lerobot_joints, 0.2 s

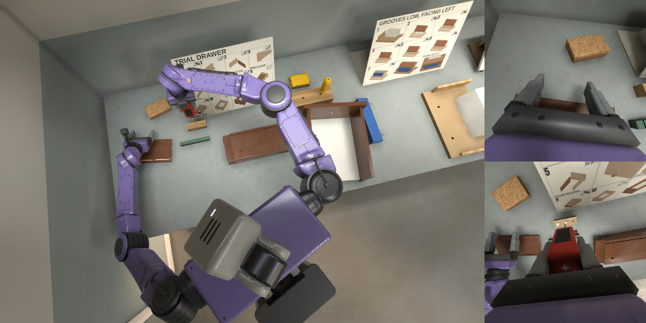R joints 93 18 83 61 63 104 34, 621 -106 1038, 0 -1 -100, -42 -91 0, 46. L joints 48 22 123 57 53 36 -23, 720 112 869, 63 -43 -65, -57 -82 0, 78. Torso joints 839. Base. Camera 109 -9 2008, 20 -14 -97, -60 -80 -1
{"right_j1.pos": 93.4, "right_j2.pos": 18.2, "right_j3.pos": 82.5, "right_j4.pos": 61.1, "right_j5.pos": 62.9, "right_j6.pos": 104.1, "right_j7.pos": 34.5, "right_grip.pos": 49, "left_j1.pos": 48.2, "left_j2.pos": 21.9, "left_j3.pos": 122.6, "left_j4.pos": 56.8, "left_j5.pos": 52.7, "left_j6.pos": 35.6, "left_j7.pos": -23.4, "left_grip.pos": 83, "t1.pos": 839.1, "forward.pos": 0.0, "left.pos": 0.0, "turn_left.pos": 0.0}

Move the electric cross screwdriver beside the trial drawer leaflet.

{"right_j1.pos": 93.2, "right_j2.pos": 18.4, "right_j3.pos": 82.6, "right_j4.pos": 61.3, "right_j5.pos": 62.8, "right_j6.pos": 103.8, "right_j7.pos": 34.6, "right_grip.pos": 39, "left_j1.pos": 48.2, "left_j2.pos": 21.9, "left_j3.pos": 122.6, "left_j4.pos": 56.9, "left_j5.pos": 52.5, "left_j6.pos": 35.7, "left_j7.pos": -23.3, "left_grip.pos": 83, "t1.pos": 839.3, "forward.pos": 0.1, "left.pos": 0.0, "turn_left.pos": 0.0}
